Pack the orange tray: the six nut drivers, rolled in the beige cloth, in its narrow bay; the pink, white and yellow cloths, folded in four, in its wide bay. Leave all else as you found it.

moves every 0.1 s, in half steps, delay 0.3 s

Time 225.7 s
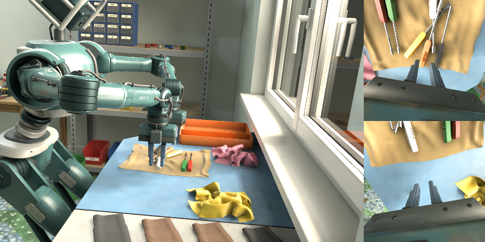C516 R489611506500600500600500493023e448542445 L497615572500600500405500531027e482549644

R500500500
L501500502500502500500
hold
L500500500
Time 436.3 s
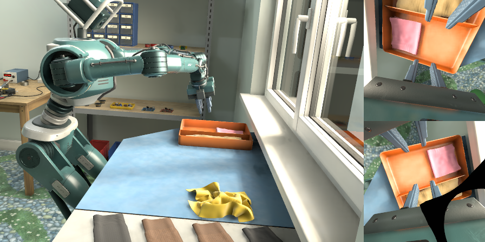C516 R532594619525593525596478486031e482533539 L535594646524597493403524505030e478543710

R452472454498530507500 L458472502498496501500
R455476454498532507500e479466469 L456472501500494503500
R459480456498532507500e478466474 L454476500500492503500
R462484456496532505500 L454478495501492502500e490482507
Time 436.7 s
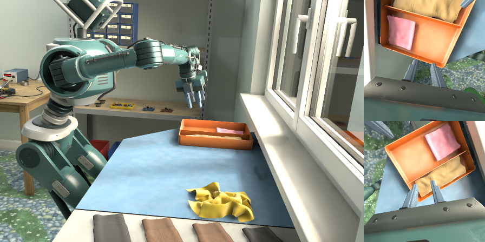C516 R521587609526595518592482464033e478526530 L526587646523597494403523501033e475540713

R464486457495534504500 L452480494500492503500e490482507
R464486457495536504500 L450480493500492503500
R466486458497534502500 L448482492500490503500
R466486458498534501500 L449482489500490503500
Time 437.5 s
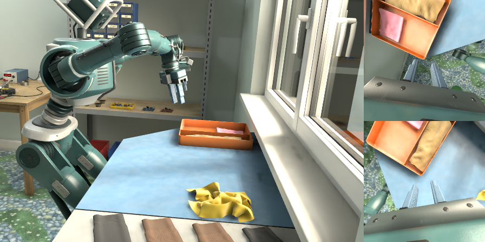C516 R505579591526597501566484426033e469514518 L506578644521598496403521489033e471534716

R468488459496534498500 L447484483498490504500e501478492
R470490460498534497500 L447486483500490503500
R473490461498534494500e475482484 L452490486500490503500
R473490461498534494503e475482487 L460492487500490503500
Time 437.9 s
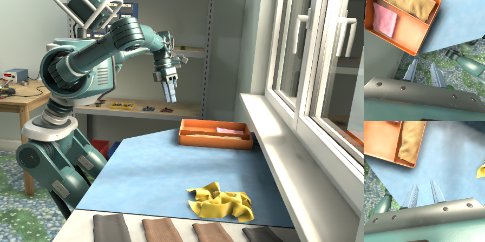C516 R497576581526596491540481410033e464511514 L493574641519598498404518481033e472531715

R471490462496534495500e475482487 L477494493
R473490461495534494500
R475490461497534492500
R475492464498534491500
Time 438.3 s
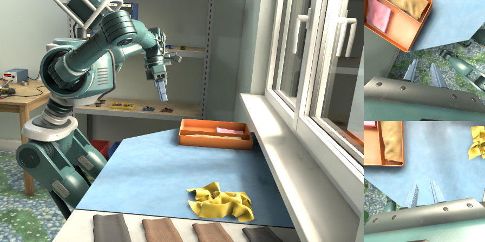C516 R490574572526595482515478404035e458507510 L482571638518598499405517473033e472527713

R475494464497532490500
R477492463497532490500
R477492463497534490500
R478494464497534490500
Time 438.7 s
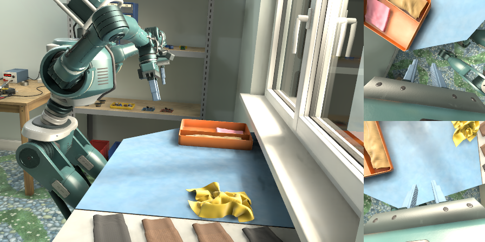C516 R484572563526593473488476404036e453504506 L481571637517598499405516473033e472526712

R479494463498532487500
R481494465498532487500
R481496465498532487500
R481496465496530485500e478490491
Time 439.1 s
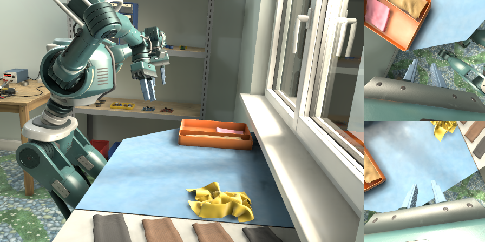C516 R479570556526590466465476410036e448503503 L481571637517598499405516473033e472526712

R482496466498530484500e477490493
R484496469498528484500
R491498479498518491500
R497500492
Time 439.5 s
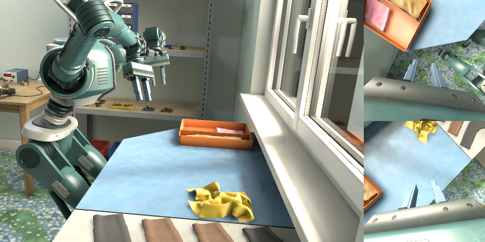C516 R474569547526586457439480423036e443501500 L482571637517598499405516473033e472526712

hold
hold
B500499500
B500496500
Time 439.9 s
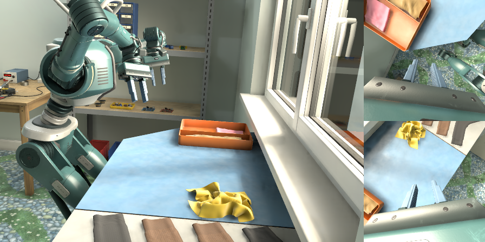C516 R472568543526584452428484433036e440501499 L481571637517598499405516473033e472526712

B499492500
B499487499
B499483499
L500500500 B499479499
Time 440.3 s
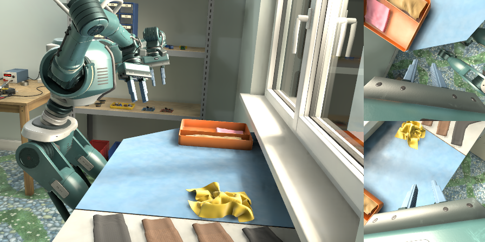C516 R472568542526584452428484432036e441501498 L481571637517598499405516473033e472526712

B499476499
B499473499
B498470499
B498467498
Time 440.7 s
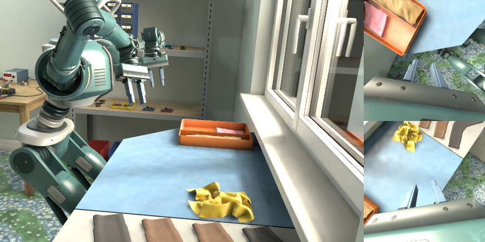C516 R471568534526584452428484433036e439501491 L480571628517598499405516473033e472526704

B498466498
B498465498
B498463498
B498463498
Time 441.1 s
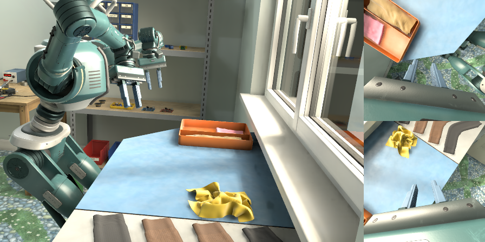C516 R469568522526584452428484433036e437501478 L479571616517598499405516473033e470526691

B498463499
B498464499
B498464498
B498466498
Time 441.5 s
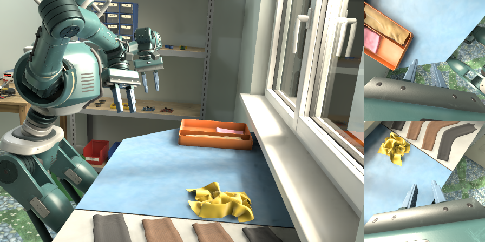C516 R466569503526584452427484433036e434501462 L477571598517598499405516474033e469526675

B498468499
B498471499
B498474498
B498477499
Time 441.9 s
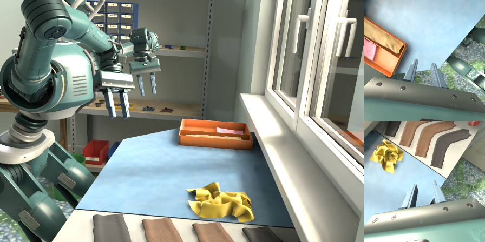C516 R464568487525584452427484434036e432501446 L475571582517598499405516474033e467526659

B499480499
B499484499
B499488499
B500492500
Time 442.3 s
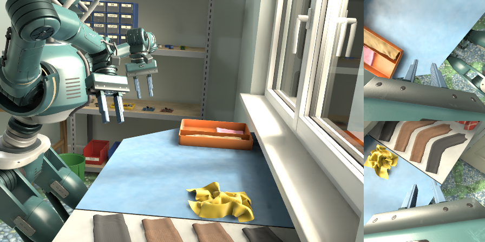C516 R461568476525584452427484434036e429501434 L473571570517598498405516475033e466526646

hold
hold
B500499500
B499498500
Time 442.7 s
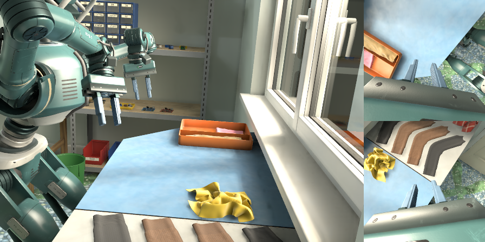C516 R461568471525584452427484434036e428501428 L472571566517598498405516475033e465526641

B499497500
B500496500
B500495500
B500494499
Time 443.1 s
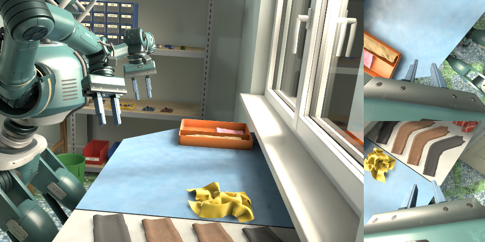C516 R461569471525584452427484434036e428501428 L472571565517598498405516475033e465526640

B500493499
B500493500
B499492500
B499492500
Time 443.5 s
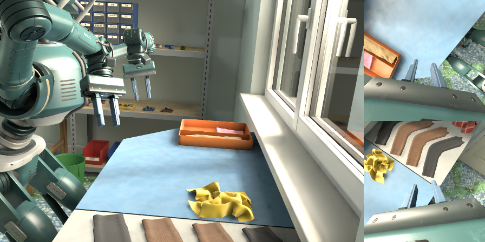C516 R460568468525584451426484434036e428501426 L472571563517598498405516475033e465526638

B499491499
B500491499
B500490500
B499490500
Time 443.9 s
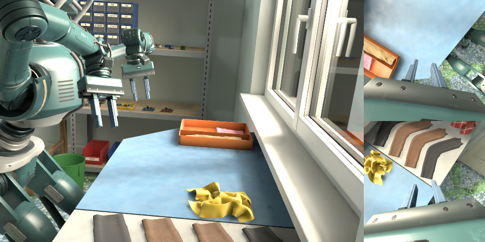C516 R460568465525584452426484434036e427501422 L471571559517598498405516475033e464526635

B499490499
B499490499
B500489500
B500489500
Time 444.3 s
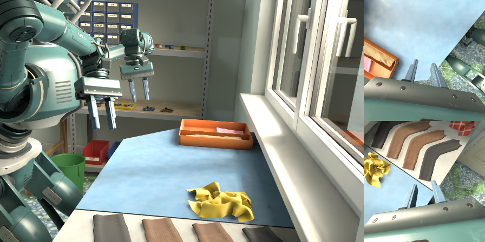C516 R459568460525584451426484434036e426501418 L471571555517598498405516475033e464526630

B499490499
B499490499
B499490500
B500490500
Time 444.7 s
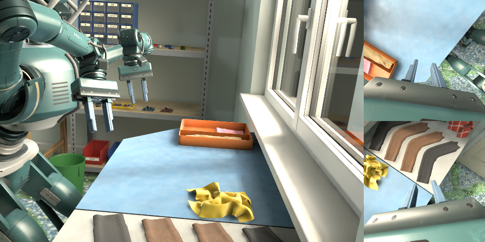C516 R458569456525584451426484434036e426501413 L470571550517598498404516475033e463526625

B500490500
B500491499
B499492499
B499492500
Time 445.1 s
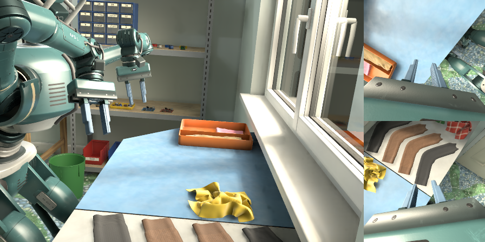C516 R457568451525584451426484435036e425501409 L470571545517598498404516475033e463526621

B500493500
B500494500
B500494500
B499495500
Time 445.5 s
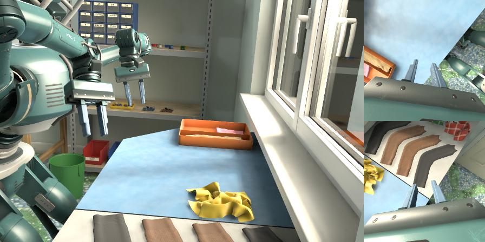C516 R457568447525584451426484435036e424501405 L469571542517598498404516475033e462526617

B499496499
B500497499
hold
B500499500
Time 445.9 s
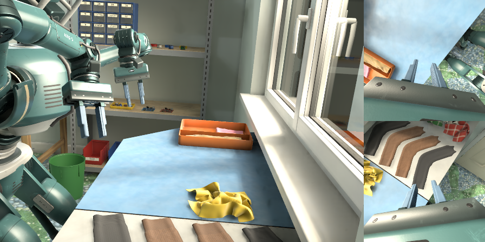C516 R456569445525584451426484435036e424501402 L469571539517598498404516476033e462526615

hold
hold
hold
hold
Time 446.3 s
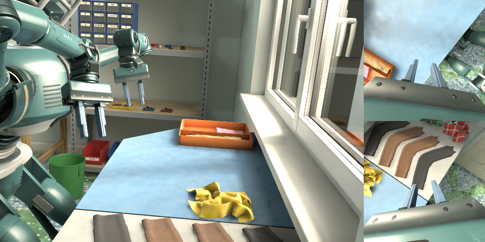C516 R456568444525584451426484435036e423501401 L469571539517598498404516476033e462526613

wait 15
B494499500
B480496500
B465493500
B458492499
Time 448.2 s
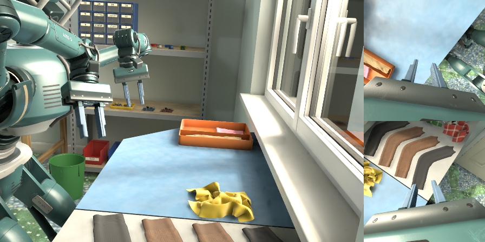C516 R456568444525584451426484435036e423501401 L468571538517598498404516476033e462526613

B460493499
B471495500
B488497500
B499497500
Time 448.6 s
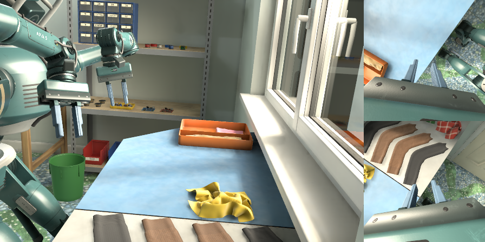C516 R443568443525584451426484435036e410501400 L455571537517598498404516476033e449526612

B503495500
B502491500
B500487500
B499484500
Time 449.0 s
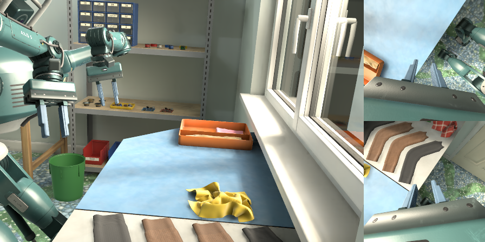C516 R435569442525584451426484435036e402501399 L448571536517598498404516476033e441526611

B500480501
B500477501
B500474500
B500471500
